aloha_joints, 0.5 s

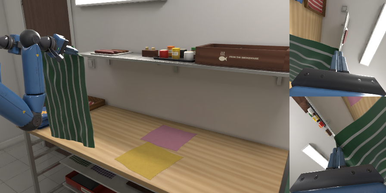R joints -4 32 143 -4 -103 -63, 577 -192 597, 95 0 -32, -28 45 -85, 2. L joints -18 32 141 -17 -102 -88, 576 123 596, 95 0 -32, 32 0 95, 2. Torso joints 799. Base. Camera -195 -1073 724, 80 51 -30, 53 -85 -2
[-0.316, 0.560, 2.459, -0.301, -1.775, -1.532, 0.02, -0.077, 0.552, 2.503, -0.076, -1.806, -1.096, 0.02, 0.799, 0.000, 0.000, 0.000]

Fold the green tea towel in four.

[-0.320, 0.560, 2.457, -0.307, -1.772, -1.533, 0.00, -0.073, 0.551, 2.503, -0.072, -1.804, -1.094, 0.01, 0.799, -0.013, 0.034, 0.000]
